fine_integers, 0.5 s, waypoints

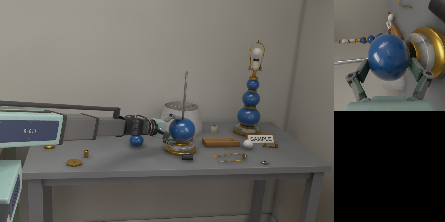R 667 -717 823, 35 -92 -19, -9 17 -98, 93. Base. Camera -982 -290 1412, 93 -21 -29, -20 -98 7
66676,-71745,82263,-4472,22267,-18444,9301,0,0,0

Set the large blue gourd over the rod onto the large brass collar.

66208,-70542,82609,-4473,22263,-18447,9600,0,0,0
